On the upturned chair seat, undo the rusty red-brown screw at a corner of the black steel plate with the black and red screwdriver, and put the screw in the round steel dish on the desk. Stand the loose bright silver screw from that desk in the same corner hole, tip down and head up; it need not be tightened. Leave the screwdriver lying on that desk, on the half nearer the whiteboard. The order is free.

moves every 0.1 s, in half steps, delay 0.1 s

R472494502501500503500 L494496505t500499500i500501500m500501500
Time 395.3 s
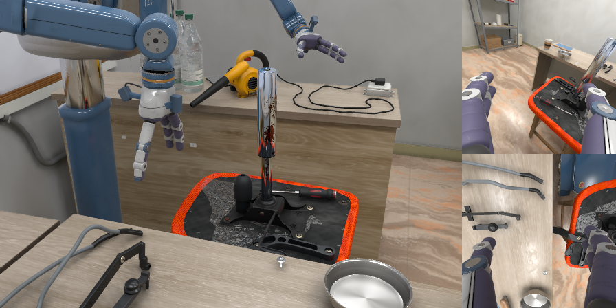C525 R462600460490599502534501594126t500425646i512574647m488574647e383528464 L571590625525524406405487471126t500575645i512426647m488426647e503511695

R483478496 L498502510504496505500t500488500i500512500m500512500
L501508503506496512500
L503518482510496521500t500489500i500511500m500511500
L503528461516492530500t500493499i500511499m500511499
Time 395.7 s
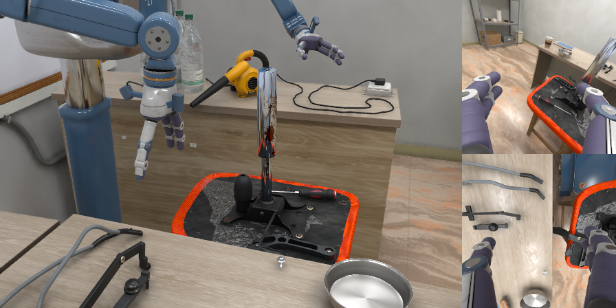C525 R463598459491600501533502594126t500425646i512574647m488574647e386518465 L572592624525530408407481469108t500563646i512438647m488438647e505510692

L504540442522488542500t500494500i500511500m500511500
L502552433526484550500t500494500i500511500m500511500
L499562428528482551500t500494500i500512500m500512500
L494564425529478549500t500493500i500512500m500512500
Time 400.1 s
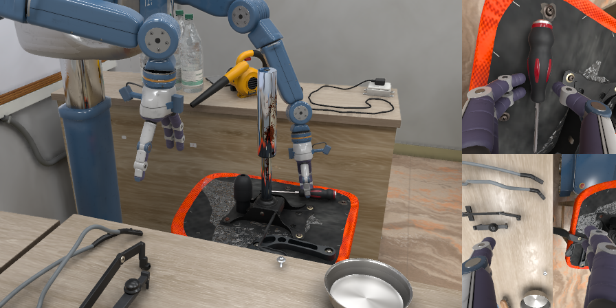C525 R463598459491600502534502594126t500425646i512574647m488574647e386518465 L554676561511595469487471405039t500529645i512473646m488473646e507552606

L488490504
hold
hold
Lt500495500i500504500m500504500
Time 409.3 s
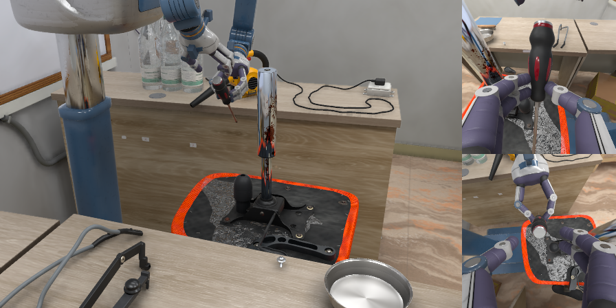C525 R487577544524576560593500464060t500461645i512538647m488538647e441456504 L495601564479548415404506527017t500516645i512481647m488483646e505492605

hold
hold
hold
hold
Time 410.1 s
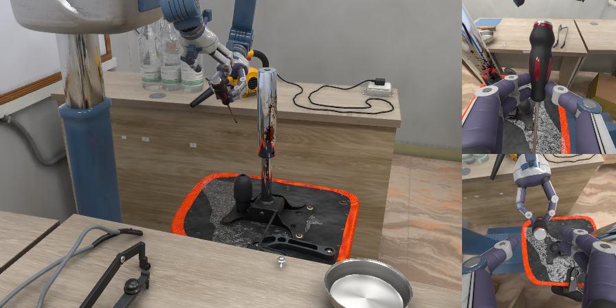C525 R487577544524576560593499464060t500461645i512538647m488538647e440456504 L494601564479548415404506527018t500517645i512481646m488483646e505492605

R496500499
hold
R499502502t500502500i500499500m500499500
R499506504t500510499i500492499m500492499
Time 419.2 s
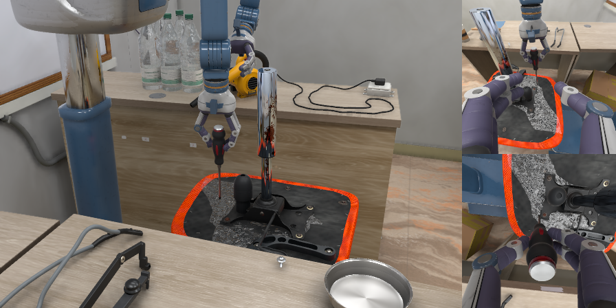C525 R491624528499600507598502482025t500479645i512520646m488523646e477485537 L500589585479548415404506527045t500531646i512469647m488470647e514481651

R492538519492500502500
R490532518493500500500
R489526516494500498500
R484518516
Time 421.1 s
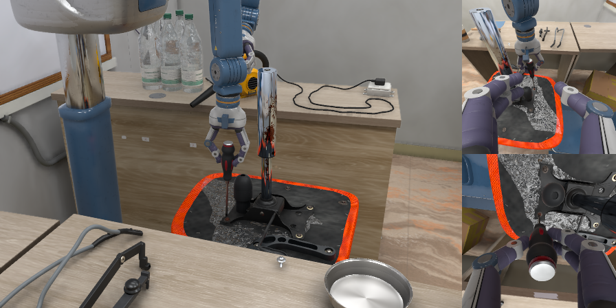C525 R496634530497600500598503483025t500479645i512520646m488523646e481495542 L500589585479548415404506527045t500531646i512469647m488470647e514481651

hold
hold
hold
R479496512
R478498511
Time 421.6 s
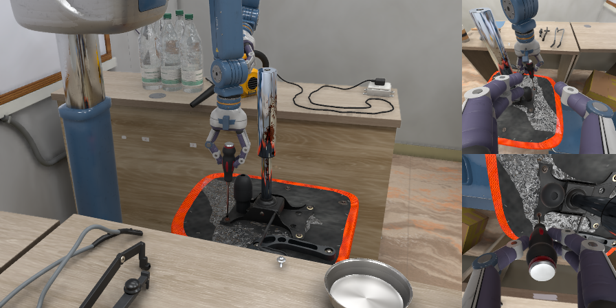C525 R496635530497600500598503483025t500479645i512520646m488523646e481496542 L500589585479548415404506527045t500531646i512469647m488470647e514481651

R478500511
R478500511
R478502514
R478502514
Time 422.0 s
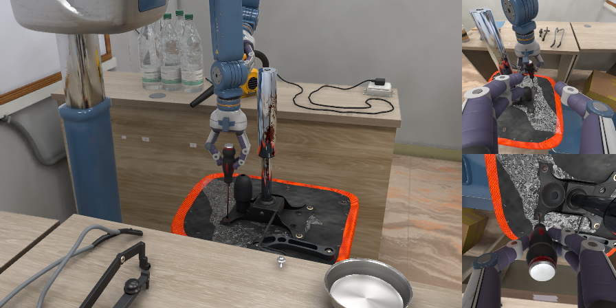C525 R496636530497600500598503483025t500479645i512520646m488523646e481497541 L500589585479548415404506527045t500531646i512469647m488470647e514481651

R479494512 L494498501500500500500
R478494511
L497498501
hold
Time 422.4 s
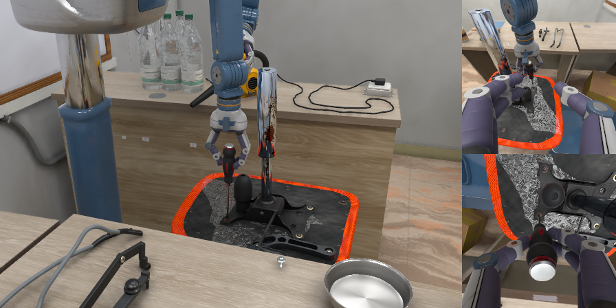C525 R496636530497600500598503483025t500479645i512520646m488523646e481497541 L499589585478548415404506527045t500531646i512469647m488470647e514481650

hold
hold
hold
R478498511
R478504511
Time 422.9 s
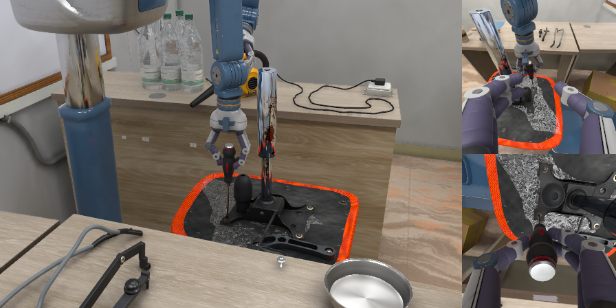C525 R496636530497600500598503483025t500479645i512520646m488523646e481497541 L499589585478548415404506527045t500531646i512469647m488470647e514481651

R476508513t500522491m500479492
R476508513
R475508512501494498500
R476506510501484498500
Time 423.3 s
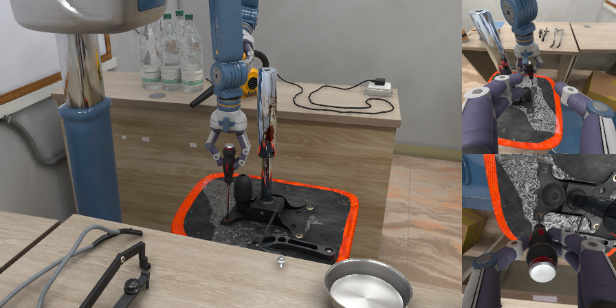C525 R496636530497600499599502483025t500479645i512520645m488523646e481497541 L499589585479547415404506527045t500531646i512469647m488470647e514481651

R476506510503476499500t500524489i500483494m500481494
R476508510503472499500
R475508512503470499500
R475506512501470498500
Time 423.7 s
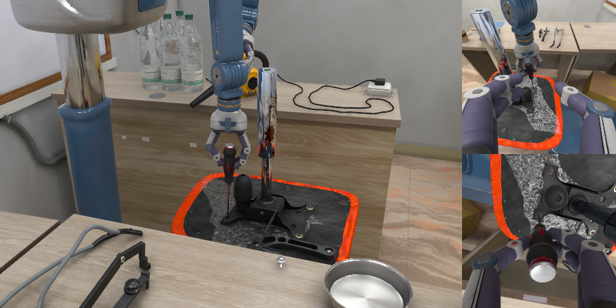C525 R496636530497600499600503501025t500480644i512520645m488523646e481497541 L499589585478547415404506527045t500531646i512469647m488470647e514481651

R475506512501478498500
hold
hold
hold
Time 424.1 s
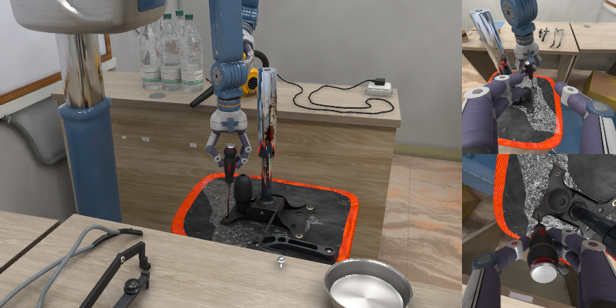C525 R496636530498600499599502513024t500480644i512521646m488523646e481497541 L499589585478547415404506527045t500531646i512469647m488470647e514481651

R474506513503494499500
R472508512503484499500
R471508514503476499500
R471508514503474499500
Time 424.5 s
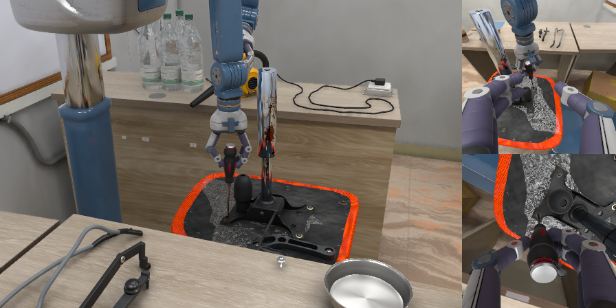C525 R496636530498600499598502522024t500480644i512521646m488523646e481497541 L499589585479547415404506527045t500531646i512469647m488470647e514481651

R471508514503480499500
hold
hold
L499502502t500499500i500501500m500501500
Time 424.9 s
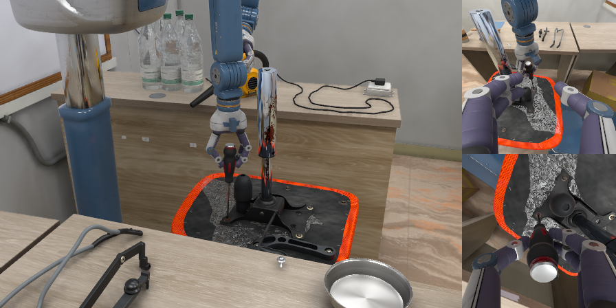C525 R496636530498600499595502530024t500480644i512521646m488523646e481497541 L499589585479547415404506527045t500531646i512469647m488470647e514481651

L501512498497500501500t500497499i500502499m500503499
L502526494493500503500t500493499i500505499m500505499
L505550486489498505500t500499500i500501500m500501500
L508570481485498507500
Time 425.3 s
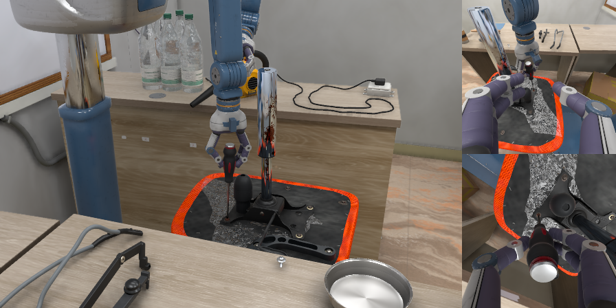C525 R496636530498600499595502531024t500480644i512521646m488523646e481497541 L500594584478543413404505527038t500527645i512472646m488473646e517488646

L510588475481498506500i500499501
L511598471478498507500t500502500m500499500
L505596465480498508500
L503588461482498509500
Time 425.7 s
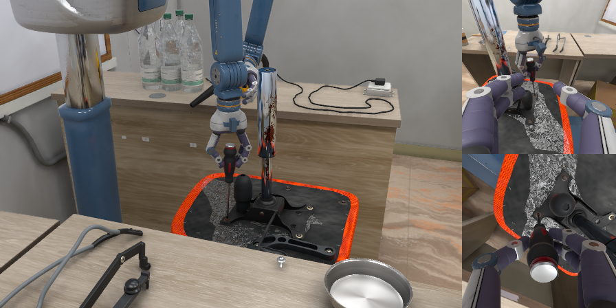C525 R496636530498600499595502531024t500480644i512521646m488523646e481497541 L502613577476529407403503526042t500530645i512471647m488472647e520515633

L502574455485498507500
L500566447488498504500
L499558441491498503500
L498554440493496503500
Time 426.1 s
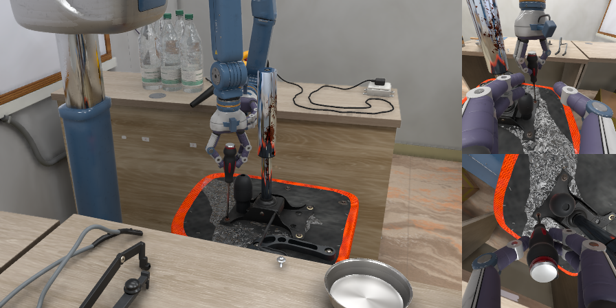C525 R496636530498600499595502531024t500480644i512521646m488523646e481497541 L502625568475519405403501526042t500530645i512471647m488471647e517530625

L498550440493496503500
L497548442493498503500
L498544447493498503500
L497538454494498501500
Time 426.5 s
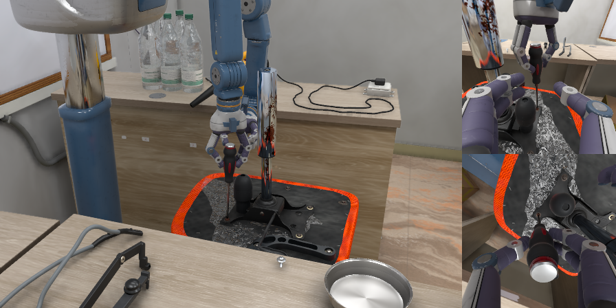C525 R496636530498600499595502531024t500480644i512521646m488523646e481497541 L502637555475512404403500525042t500530645i512471647m488471647e508548617

L497526469497498501500
L498514479
L497506491500498500500
L498500496500500500500
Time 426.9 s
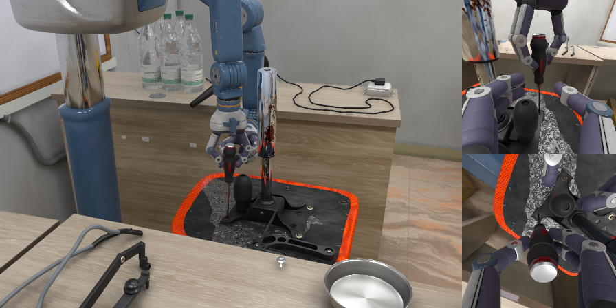C525 R496636530498600499595502531024t500480644i512521646m488523646e481497541 L502641550476510403403500524042t500530645i512471647m488471647e504554615

hold
L497498501
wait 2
L498498499
L499498497
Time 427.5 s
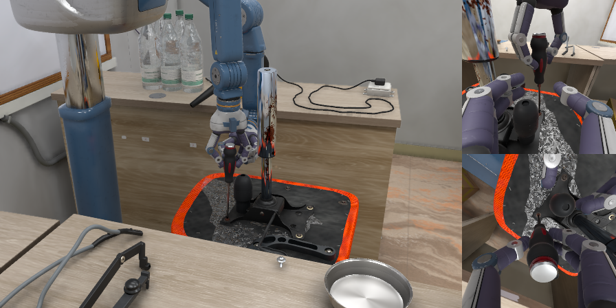C525 R496636530498600499595502531024t500480644i512521646m488523646e481497541 L502641550476510403403500524042t500530645i512471647m488471647e504554615

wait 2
L497498501
hold
L497498498t500498500i500502500m500502500
L496500495t500495499i500505499m500504499
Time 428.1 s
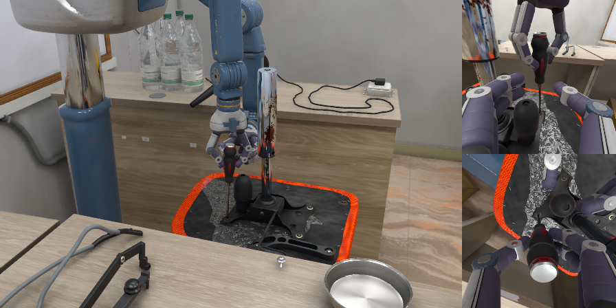C525 R496636530498600499595502531024t500480644i512521646m488523646e481497541 L502641549476510403403500524042t500530645i512471647m488471647e504554615

L494500488t500498500i500502500m500502500
L492502480t500501500i500499500m500499500
L491504474i500498500
L489506470
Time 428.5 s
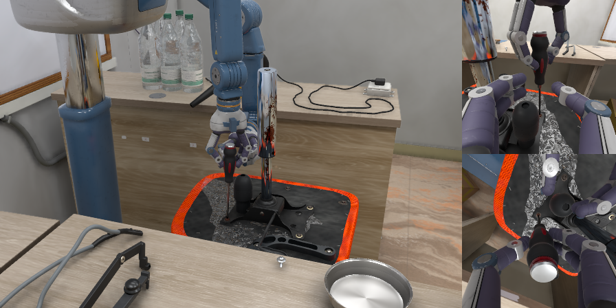C525 R496636530498600499595502530024t500480644i512521646m488523646e481497541 L501642546476510404403500524038t500528645i512473647m488473646e502556614

L487506466
L485506465
L487506466
L487506466
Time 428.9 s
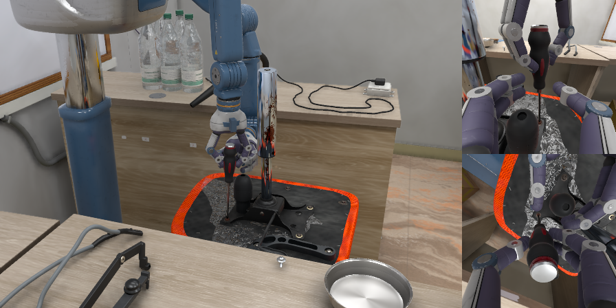C525 R496636530498600499595502531024t500480644i512521646m488523646e481497541 L499644540476510404403500524040t500529645i512472646m488472646e498559611

L488506468
L489504473
L489502480
L492498487500498500500
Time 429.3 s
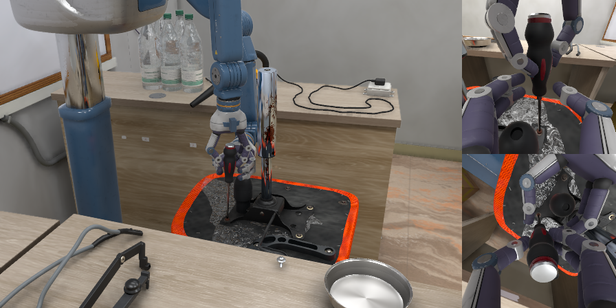C525 R496636530498600499595502531024t500480644i512521646m488523646e481497541 L497646533476510404403500524040t500529645i512472646m488472646e495562609

L493498493
hold
hold
hold
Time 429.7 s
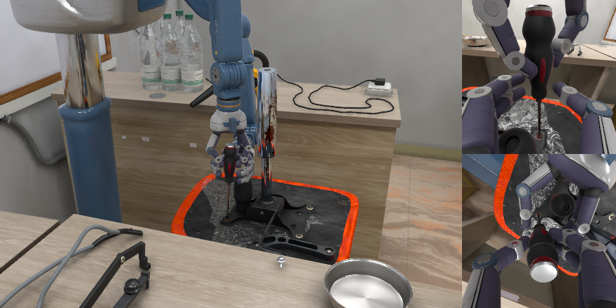C525 R496636530498600499595502531024t500480644i512521646m488523646e481497541 L497647532477510403403500524040t500529645i512472646m488472646e494563609

hold
hold
L497494501
hold
L497494501
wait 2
Lt500496500i500505500m500505500
hold
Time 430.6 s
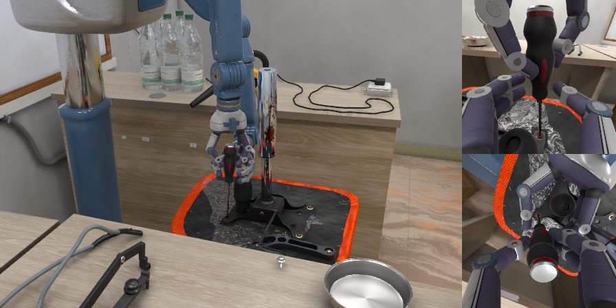C525 R496636530498600499595502531024t500480644i512521646m488523646e481497541 L497647531477510403403500523040t500529645i512472646m488472646e494562609

Lt500496500
Lt500496500i500505500m500505500
Lt500496500i500505500m500505500
Lt500496500
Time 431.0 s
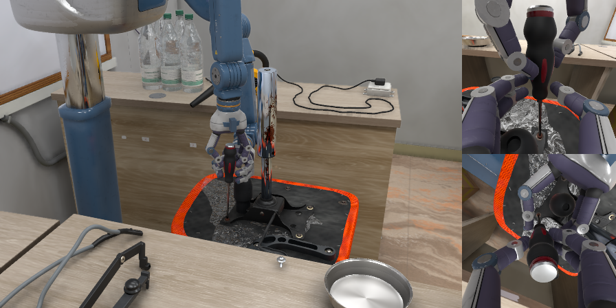C525 R496636530498600499595502531024t500480644i512521646m488523646e481497541 L497647532477510403403500523029t500524645i512478646m488478646e494562609

Lt500496500i500505500m500505500
Lt500496500i500505500m500505500
Lt500501500i500499500
Li500499500m500505500
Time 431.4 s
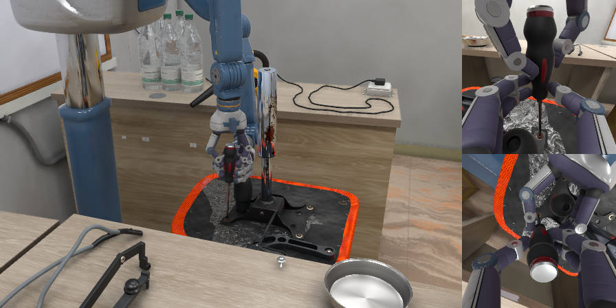C525 R496636530498600499595502531024t500480644i512521646m488523646e481497541 L497647532477510403403500523022t500521645i512481647m488484647e494562609

Lt500495499i500505499m500503499
Lt500485495i500513496m500510496
Lt500476490i500519493m500517492
Lt500475489i500520492m500519492
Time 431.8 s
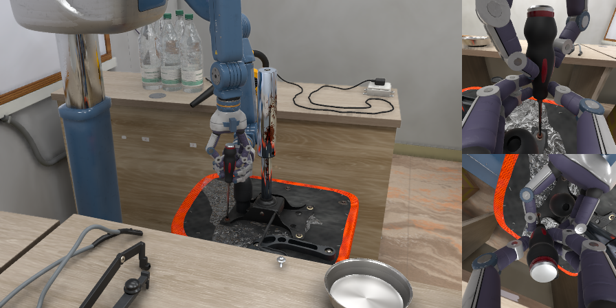C525 R496636530498600499595502531024t500480644i512521646m488523646e481497541 L497647531477510403403500524018t500519645i512483647m488485646e494562609

Lt500476489i500520492m500519492
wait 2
R471508514502492501500 L494494501500492500500
R469508513503486499500 L494496501500484500500
R469508513503482499500 L493498500500482500500
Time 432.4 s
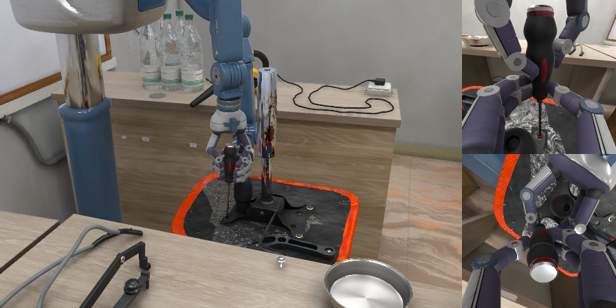C525 R496636530498600499593502536024t500480644i512521646m488523646e481497541 L497647532482510402402500518018t500519645i512483647m488485646e494562608

R470508511503482499500 L494500501500482500500
R470508511503480499500 L494500501500480500500
R472508512503482499500 L496500499503480499500
R471508514503488499500 L497500501503488499500
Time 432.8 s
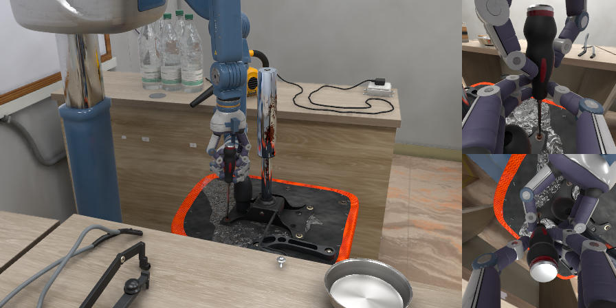C525 R496636530498600500588502547025t500480644i512522646m488522646e481497540 L497647532495511401400500505017t500518645i512483647m488485647e493560606

hold
R469508513 L498500499500498500500
L498500499
R469508513502498501500
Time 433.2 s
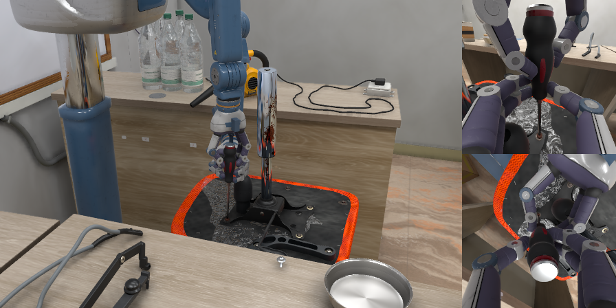C525 R496636530498600500587502549025t500480644i512522646m488522646e481497540 L497647532496511401400500504017t500518644i512483647m488485647e493560605

Li500521491m500520491
hold
hold
R469510513503492499500 L498502499502490501500
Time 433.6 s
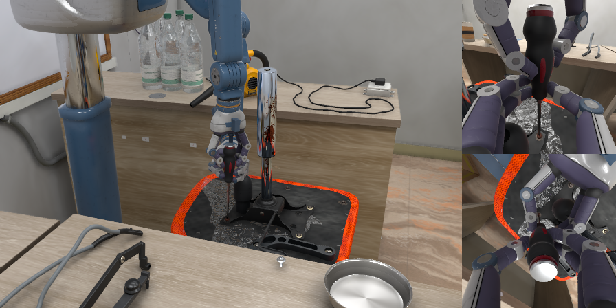C525 R496636530498600500587502550025t500480644i512522646m488522645e481497540 L496647532496511401400500504017t500518644i512483647m488485647e493560605

R469510513503484499500 L496504499502482501500
R469512513503478499500 L496504499503478499500
R469512513502478501500 L497504498503478499500
R470512511502478501500 L497506498502478501500
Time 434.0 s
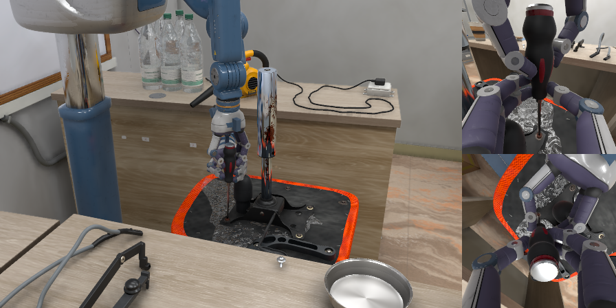C525 R496636530498600500580501560025t500480644i512522646m488522645e481498540 L496647532509512401400500491017t500518644i512482647m488485647e492560603

R470512511503478499500 L497506498502478501500
R469512513503486499500 L498506499503484499500
hold
R468512512502496501500 Lt500479491i500523490m500522490
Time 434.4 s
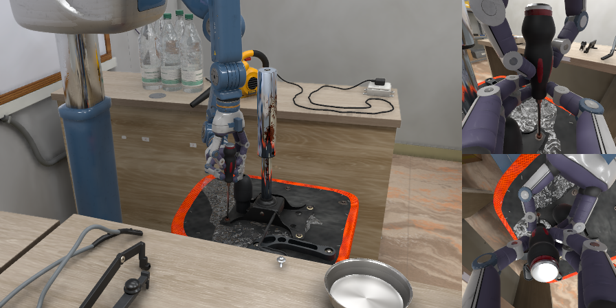C525 R496637530498600500575501567025t500481644i512522646m488524646e481498540 L496647531519512403402501481017t500516643i512481648m488483648e490560601

Rt500521491m500478493
Rt500521491m500479493
L499504502502500501500
R470508511502508501500 L502502501499508502500t500481492i500525488
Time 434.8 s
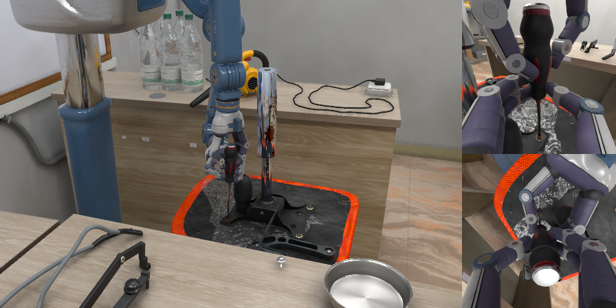C525 R496637530498600500574501567024t500482643i512522646m488525646e481498540 L496647531519512403402501481017t500516643i512481648m488483647e490560601

R472506512502520501500 L503500502499518502500
R474506513500526500500 L503498502499524502500
R474504513500528500500 L503496502500526500500
R474504513500528500500 L503496502498526499500
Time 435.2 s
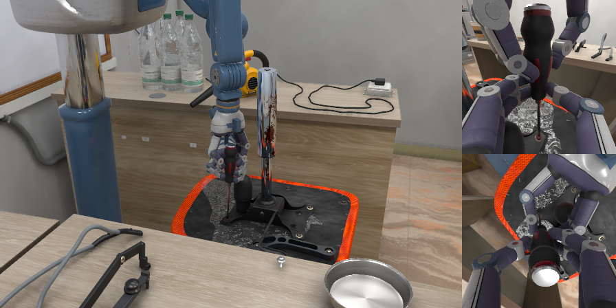C525 R496637530497600500583502555024t500482643i512521646m488525646e481498541 L496647531503512401400500497017t500516643i512481648m488483647e492560604

R474504513501528498500 L503496502498528499500
R474504513501530498500 L502494504497528501500
R474504513500528500500 L501494503499524502500
R474504513500518500500 L499494504500514500500
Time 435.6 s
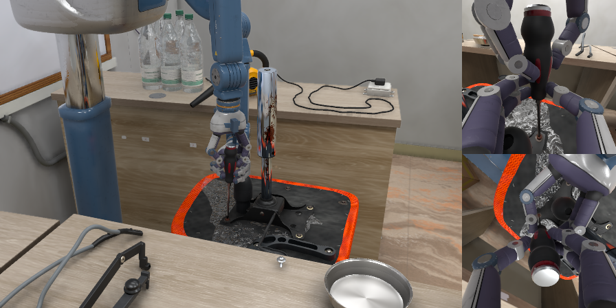C525 R496637530497600499592503539024t500482643i512521646m488525646e481498541 L497647531484510402401499516017t500517644i512481648m488483647e494562607

hold
hold
R473504511
R472504509 L496494502498500499500t500481493m500523489
R466506510505502496500 L493494503499500497500
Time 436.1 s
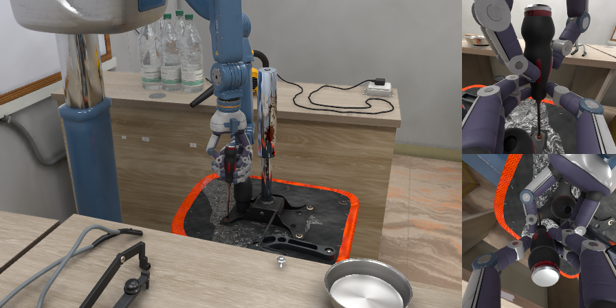C525 R496637531497600499593503537024t500482643i512521646m488525646e482498541 L497647531481511402402500519018t500517644i512481648m488483647e494561608

R460510509505502493500 L491494503499500494500
R459510506 L489494502500500493500
R459512503502500494500 L487494501500500493500
L489494502
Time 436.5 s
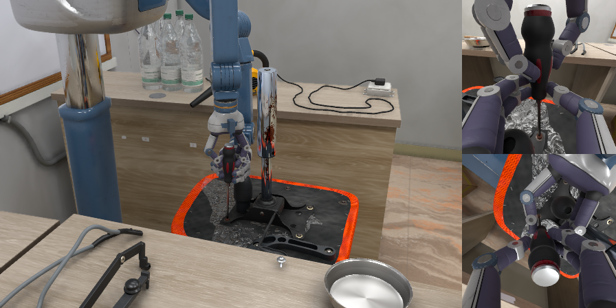C525 R495637530500600501593500536024t500482643i512521646m488525646e481497540 L496647531481512402402503519018t500517644i512482648m488484647e494561607

L491494503499498497500
hold
hold
R471504504
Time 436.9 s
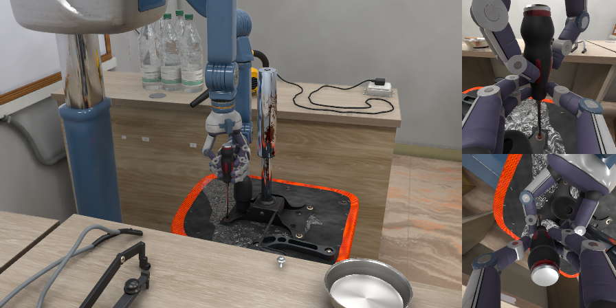C525 R494637530501600501593499535024t500481643i512520646m488525646e481497540 L495647531482512402402505519018t500517644i512482648m488484647e494560607

hold
hold
hold
hold
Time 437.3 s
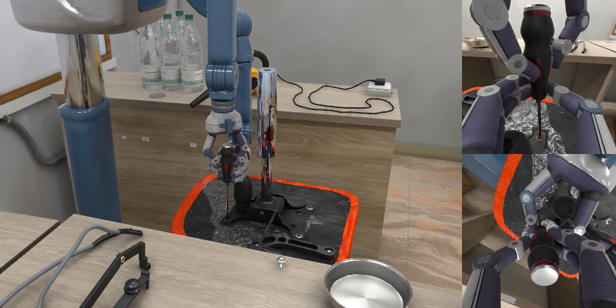C525 R494636530501600501593499536024t500481644i512520646m488525646e481497540 L495647531482512402402505519018t500517644i512482648m488484647e494560606

R469504506
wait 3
Rt500520492i500485495m500481495
Rt500509497i500493498m500491498
Rt500499500i500501500m500501500 Lt500481493i500525488m500523489
Rt500498500i500502500m500502500
Rt500496500i500504500m500504500
Rt500488501i500512500m500511500
